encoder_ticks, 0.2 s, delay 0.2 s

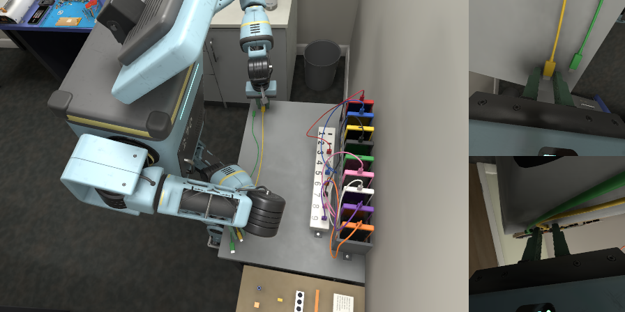R joints 83 -1 -146 119 60 -115 22, 228 -227 15, 47 -73 -50, 84 54 0, 19. L joints 83 70 -119 136 46 -65 -5, 226 295 12, 0 0 -100, -99 -11 0, 23. Torso joints 492. Base. Camera 425 -454 1025, -23 44 -87, 97 20 -16
2998,2038,382,3402,2730,734,2301,19,2993,2839,691,3595,2575,1314,1990,23,492,0,0,2048

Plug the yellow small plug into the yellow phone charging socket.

2998,2040,382,3401,2725,738,2300,2,2991,2837,691,3590,2574,1317,1990,3,492,0,0,2048
